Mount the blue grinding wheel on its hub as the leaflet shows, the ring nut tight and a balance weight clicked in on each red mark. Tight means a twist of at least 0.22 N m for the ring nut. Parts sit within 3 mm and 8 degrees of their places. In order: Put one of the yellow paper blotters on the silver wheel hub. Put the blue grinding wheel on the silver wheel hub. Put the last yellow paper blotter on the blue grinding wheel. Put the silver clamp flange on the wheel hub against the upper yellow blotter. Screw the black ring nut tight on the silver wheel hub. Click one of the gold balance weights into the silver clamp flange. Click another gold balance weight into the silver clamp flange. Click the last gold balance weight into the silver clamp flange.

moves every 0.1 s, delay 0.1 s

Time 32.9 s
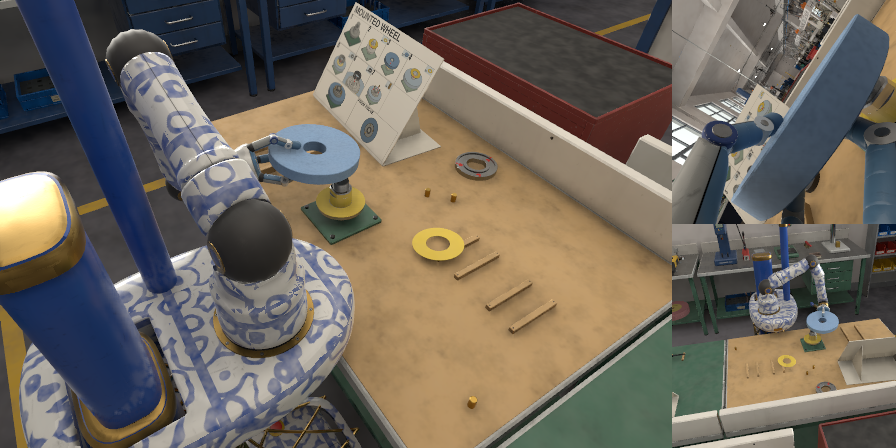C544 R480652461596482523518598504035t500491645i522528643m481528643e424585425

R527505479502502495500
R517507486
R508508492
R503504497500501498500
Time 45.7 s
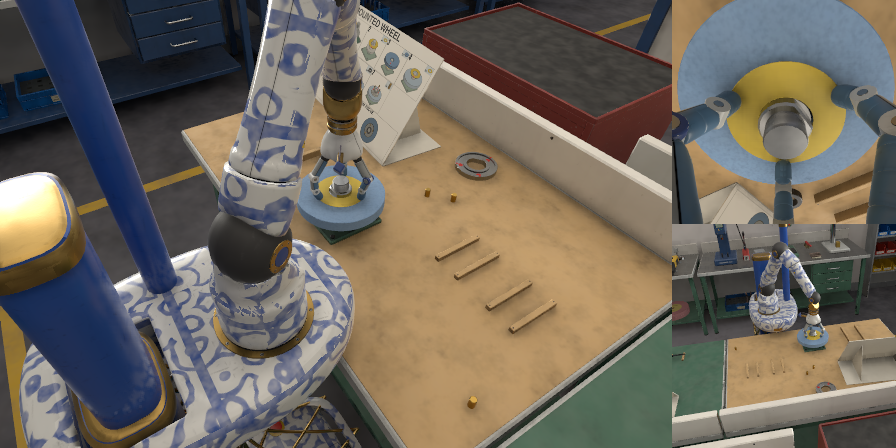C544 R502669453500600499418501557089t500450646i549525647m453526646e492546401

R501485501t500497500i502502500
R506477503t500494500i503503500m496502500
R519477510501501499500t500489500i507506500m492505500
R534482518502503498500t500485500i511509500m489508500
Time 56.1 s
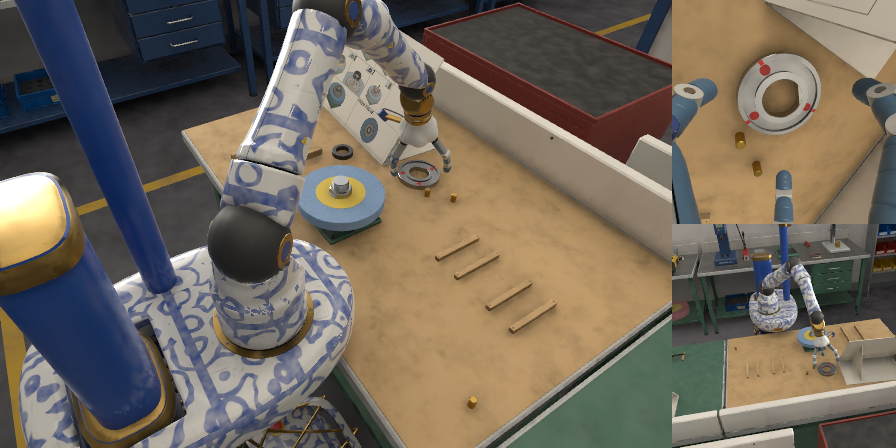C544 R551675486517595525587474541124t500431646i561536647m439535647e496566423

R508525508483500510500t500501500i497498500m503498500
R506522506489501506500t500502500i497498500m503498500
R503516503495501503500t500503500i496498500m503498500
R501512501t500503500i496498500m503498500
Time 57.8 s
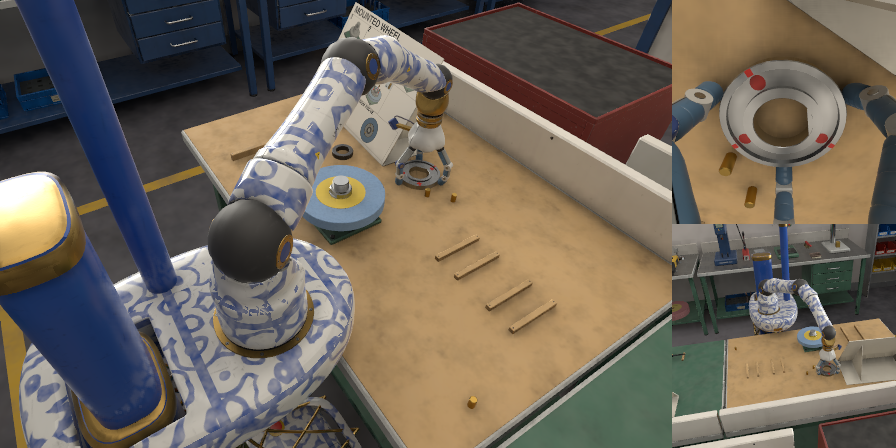C544 R554689489501600500590499544106t500435647i554531646m452527647e505592434

Rt500533497i461478493m536479490
Rt500532496i460477492m537478489
Ri461477492
hold
Rm537479489
Rt500531497
R500500500
R500497500
R499489499
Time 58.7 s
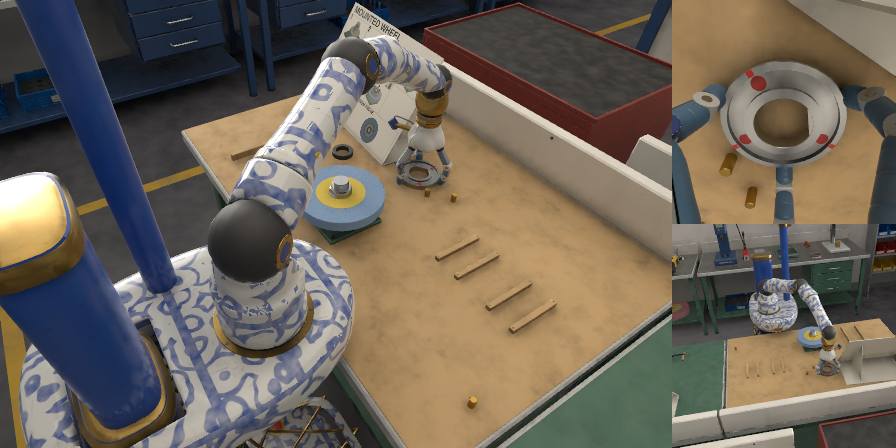C544 R554689489501600500590499544100t500439647i552531646m454527647e505592434

R496478495500497500500
R489467484500488500500
R484462476500481501500
R484468476500479501500
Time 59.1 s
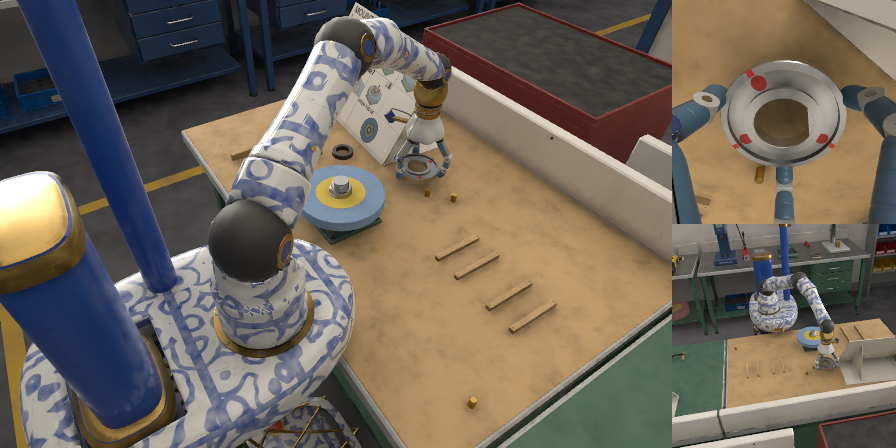C544 R551679485501600501584499555100t500439647i552531646m454527647e502583431

R486475479499477500500
R487478480499472500500
R486477479499467500500
R485477479499463501500
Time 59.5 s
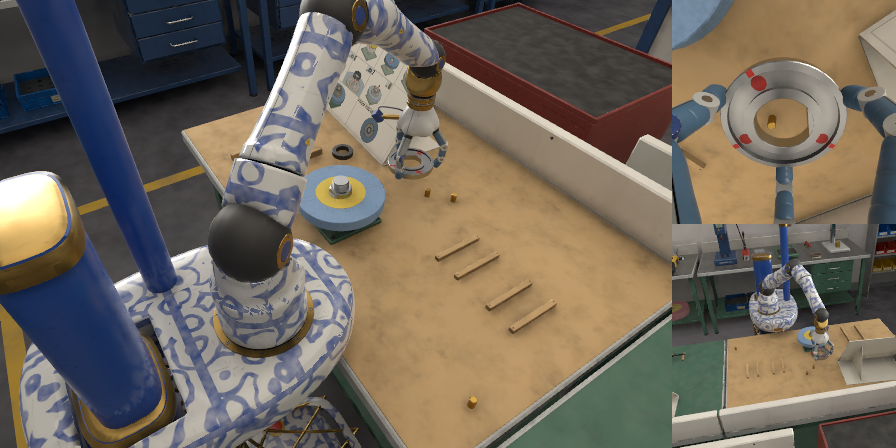C544 R544669475501600501556499583100t500439647i552531646m454527647e498567423

R483479481499460501500
R483482482499460501500
R483484484499460500500
R482486485499460500500e494484482
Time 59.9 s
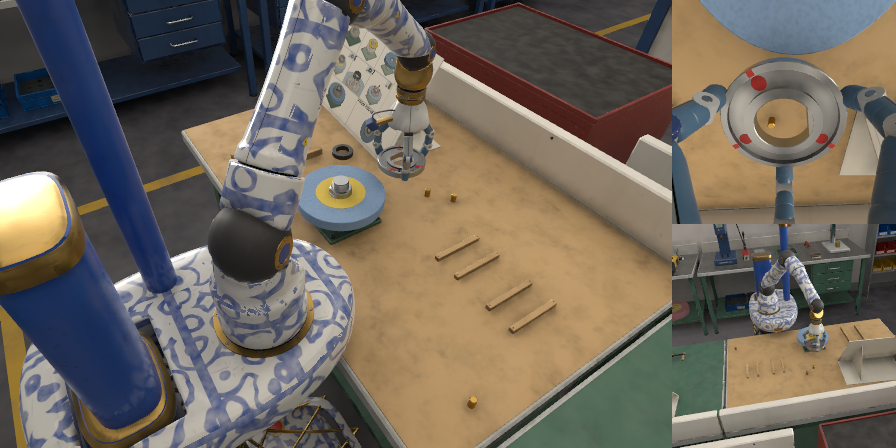C544 R537661467501600500498500600100t500439647i552531646m454527647e496555412

R481487486499460501500i461478492m538479489e494486483
R480489488499460501500
R479490489499461501500
R476492490499461500500
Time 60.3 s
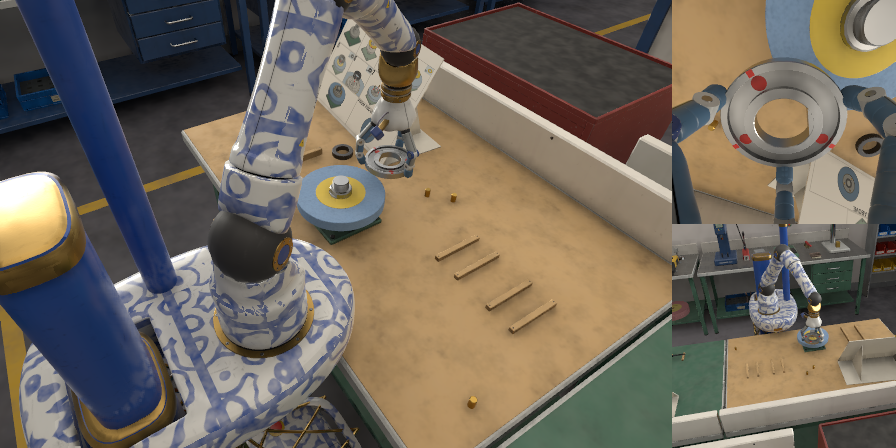C544 R528656461501600500440501580100t500439647i552531646m454527647e493549404

R475494490500463500500
R475496492500469501500
R473498493499474501500
R465502492499475500500
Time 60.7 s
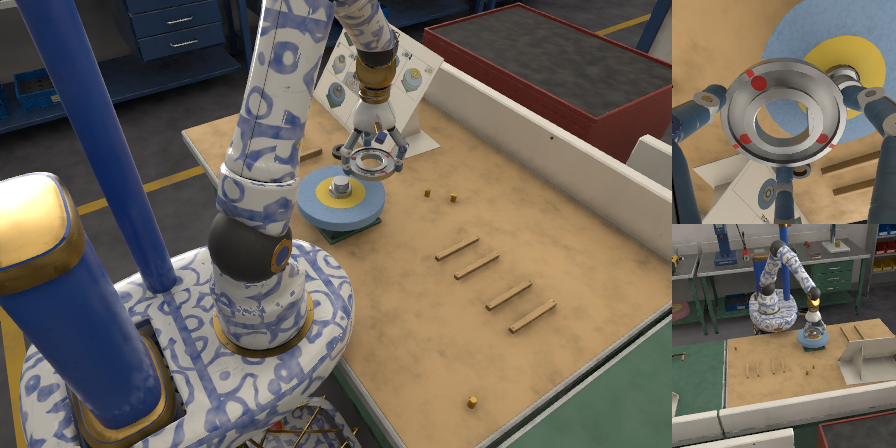C544 R517655458501600501408501539100t500439647i552531646m454527647e491544398

R461505491499478500500
R470509493500487500500
R484511496500495501500
R493506498
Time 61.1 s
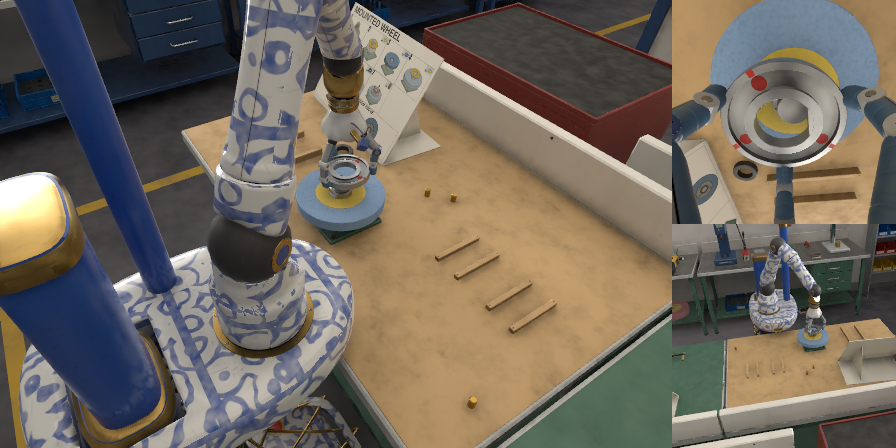C544 R503659455502600501401502513100t500439647i552531646m454527647e486542395

hold
hold
hold
R499505499
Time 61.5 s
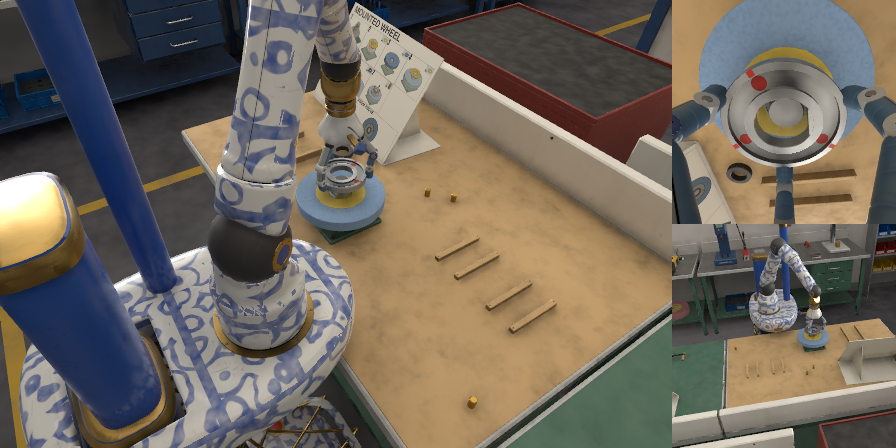C544 R502660454501600500401501512100t500439647i552531646m454527647e487542396

R498511498
R499511499500499500500
R500510499
R500508499
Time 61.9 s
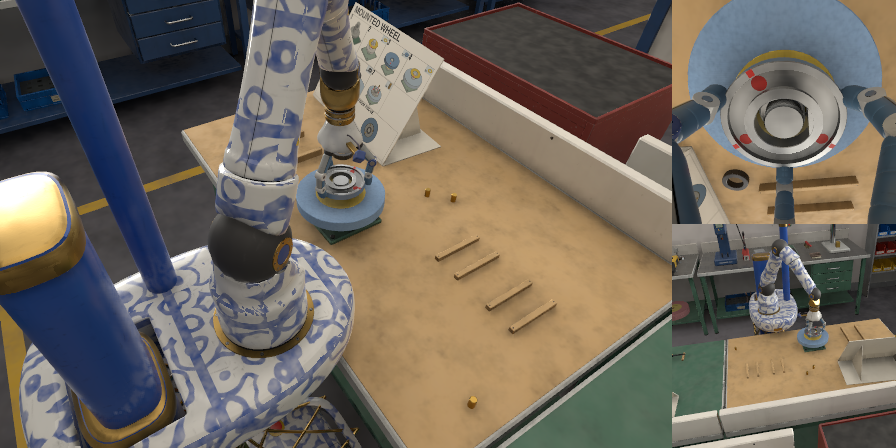C544 R502665454501600500401501512100t500439647i552531646m454527647e488544398

R499506499
R499506500
R500506500
Ri460479492m538480489
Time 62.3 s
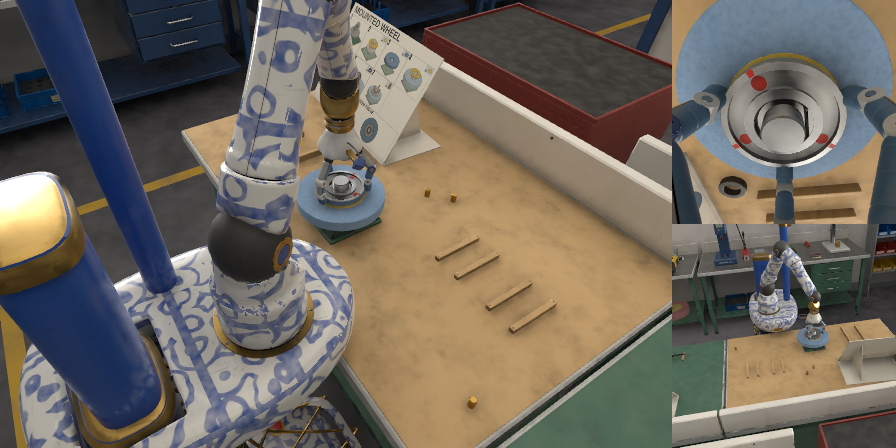C544 R501669454501600500401501511100t500439647i552531646m454527647e489545401

hold
R500499500
hold
R500501500t500526498i465481495m534482492
Rt500522500i470484498m529485496
Rt500505503i488493503m511494503
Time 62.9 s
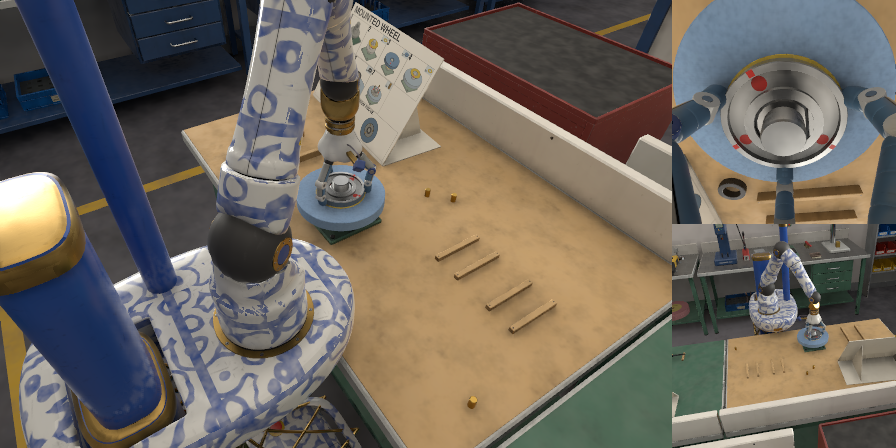C544 R502670454501600500401500511100t500439647i552531646m454528646e489546402

Rt500489503i503501504m488506504
Rt500481500i517509500m481510501
Rt500482498m477513498
Ri514507497m480511496
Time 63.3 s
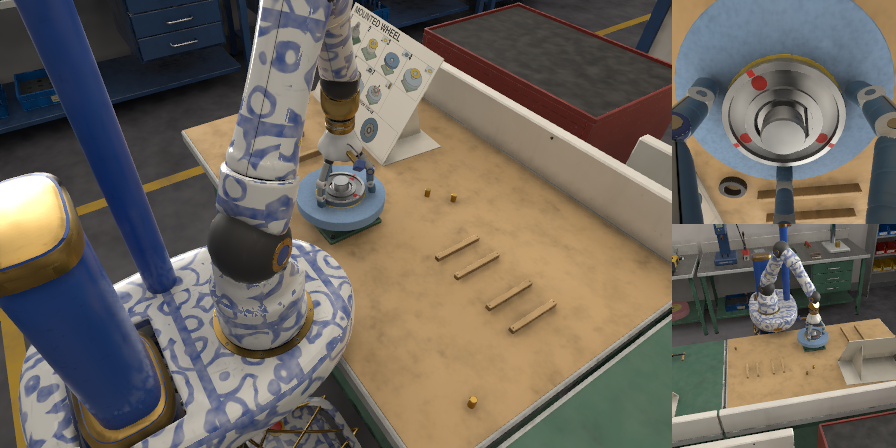C544 R502669454500600501401500512125t500425649i561536649m443533650e489546401

Rt500497499m487507496
Rt500498499m492504496
Rm498500499
R500494500t500510500i495497500m507496501
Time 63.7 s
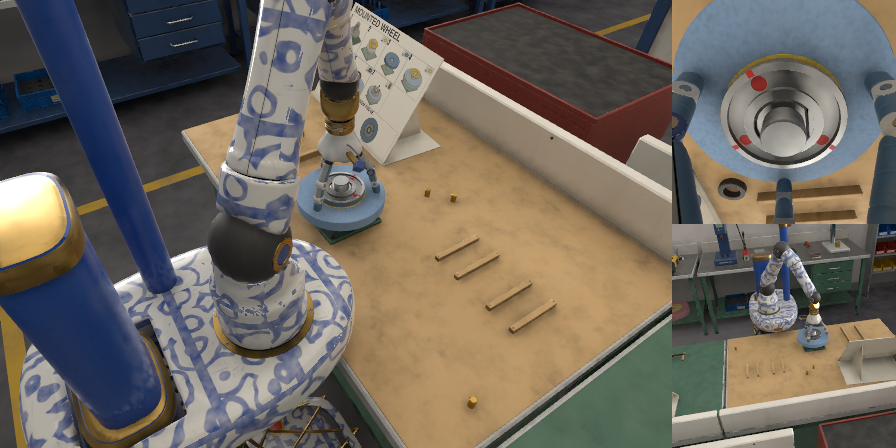C544 R502670454501600500401501512142t500419647i570541647m426543646e489546402

R500484499t500513500i490495500m512493501
R500478507502501499500t500512500i490494500m512494501
R500477522506502498500t500507499i491495499m509495499
R500482531510502498500t500505500i491495500m509495500
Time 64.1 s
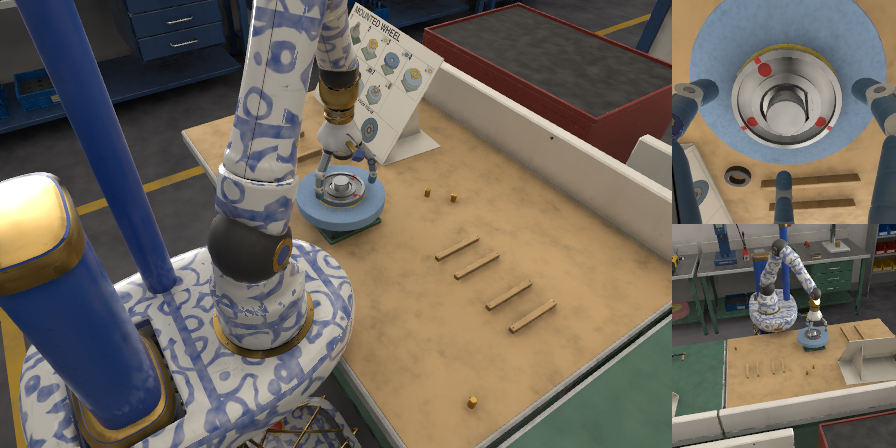C544 R502663457502600503401501513123t500432647i560535647m439536647e487544399

R501491531512503497500t500504500i490494500m509494500
R501498533515504497500t500505500i490494500m510494500
R500503540519506498500t500506500i490494500m510494500
R501509547517507499500t500507500i496498500m509495500
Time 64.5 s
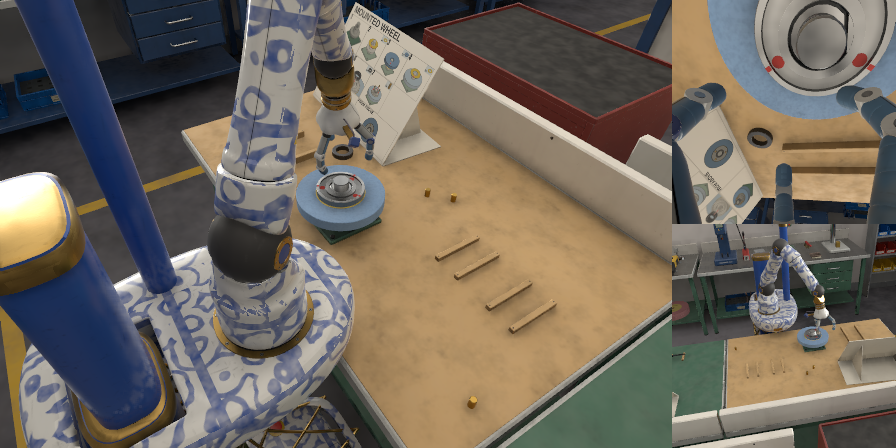C544 R502659472507597523402502518101t500438647i549528647m450529647e486543399

R502515554512506500500t500508500i496498500m504498500e498520534
R501521557507505501500t500508500m503499500
R501524556504505502500t500499500i495497500m504498500
R501522547503504501500t500508500i483490498m517490498
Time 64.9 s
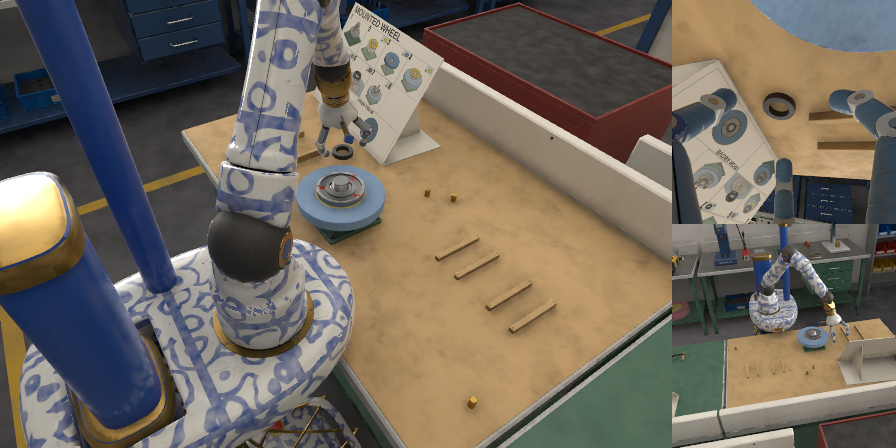C544 R503667497509593536404498527087t500447647i544526647m456526647e486552412

R501517533502502501500t500501500i500499500m500499500
R500510518502501500500t500503500i500499500m500499500
R501504507i508505501m492505501
hold
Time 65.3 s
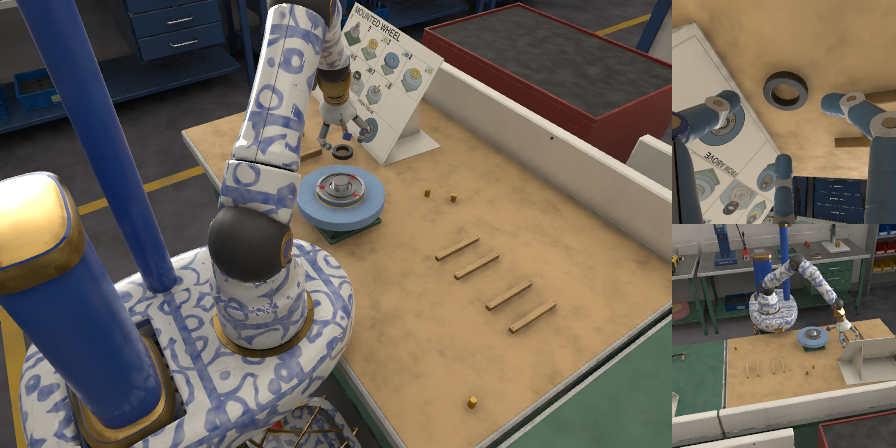C544 R503673509509592537405497530078t500449647i539522647m461522647e487563424

hold
hold
R501504503495500501500t500505500i496497500m504497500
R502509507489500503500
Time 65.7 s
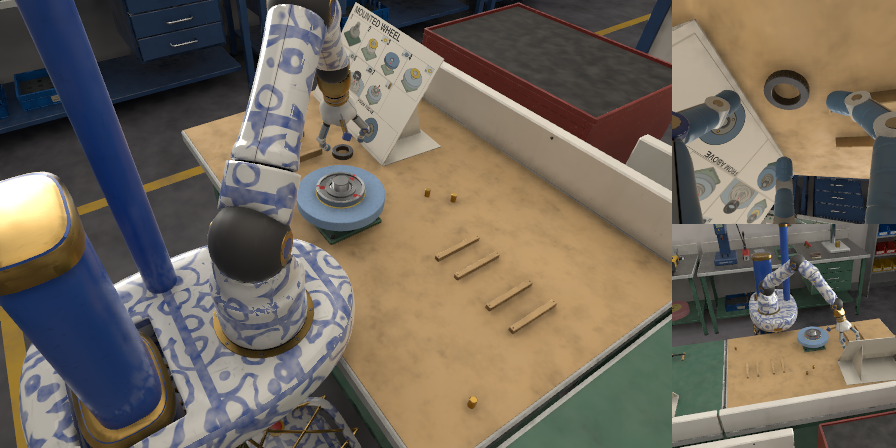C544 R503673510509593537405497530083t500449647i543525647m457525647e487563424

R503517513482500504500t500505500
R504522516477500505500t500505500i495498500m505498500
R503523514480500504500t500505500i495498500m505498500
R502521510487500503500t500505500i495497500m505497500
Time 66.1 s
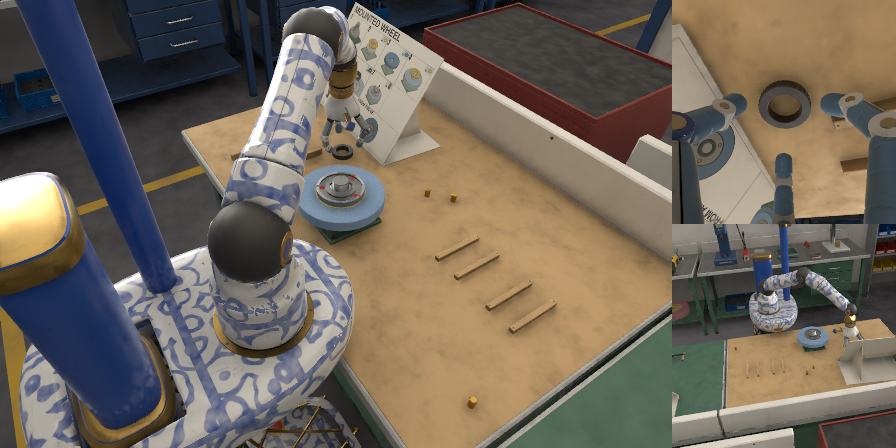C544 R505681515502600509405499531071t500456647i538522647m463522647e490581435

R501517505494500501500t500505500i495497500m505497500
R500513502t500506500i495497500m505497500
R500507501t500506499i499499499m505497499
Rt500506499m505497499
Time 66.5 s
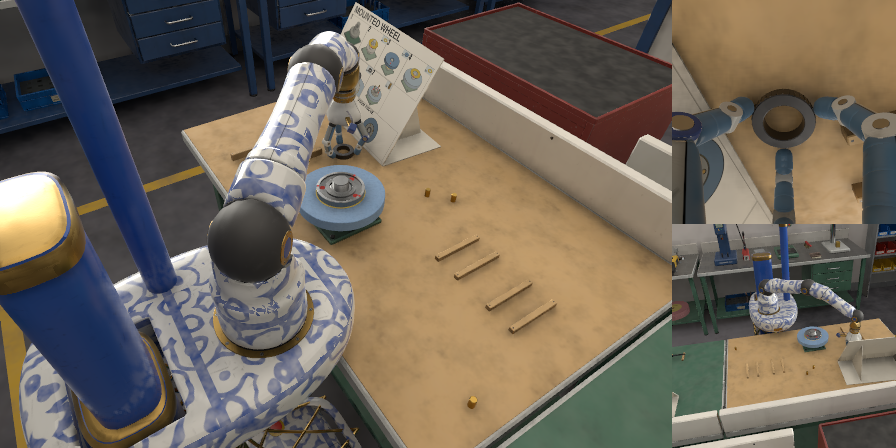C544 R505688516500600500405500531058t500462647i532519647m468518647e490598441

Rt500500499m505497500
Rt500499500
Rt500502500i497499500m502499500
Rt500508499i491495498m508495497
Rt500513497i484491496m514492494
Rt500514496i482490494m517490493
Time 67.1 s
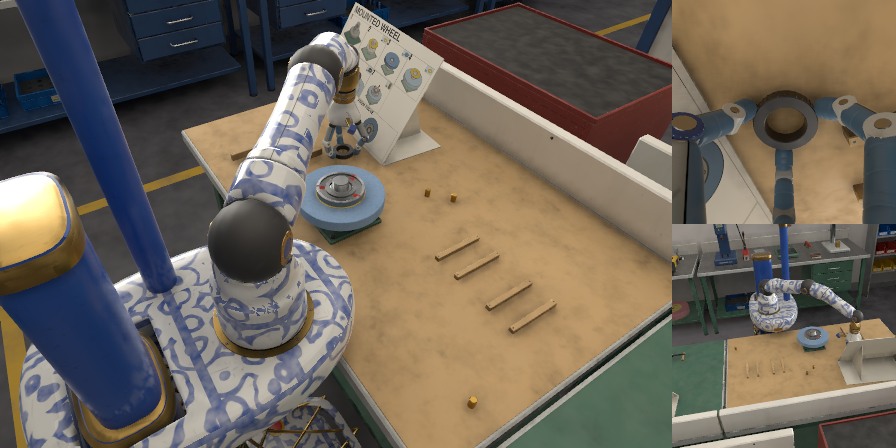C544 R505689516501600500405500531052t500465647i532519646m473516646e490598441

Rm516491493
hold
Ri484490495
hold
R500499500
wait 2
R500490499
